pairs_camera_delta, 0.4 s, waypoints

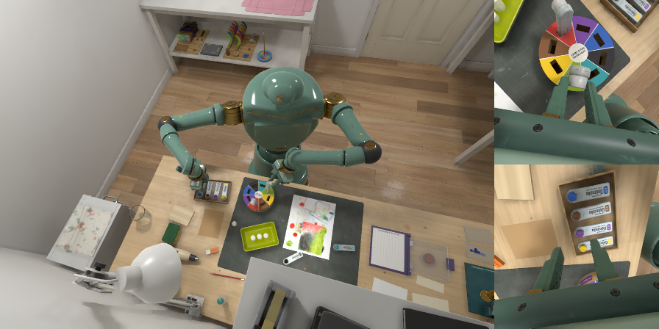R -211 102 1242, 9 45 89, 12 -89 44, 38. L 124 89 1263, -42 57 70, -36 -82 45, 23. Base. Camera 2060, -9 -46 -89

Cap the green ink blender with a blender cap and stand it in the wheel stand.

R: position x=+0 y=+0 z=+0 | L: position x=+1 y=+2 z=+4 grip=-23 | base forward=+0 left=+0 turn_left=+0.0
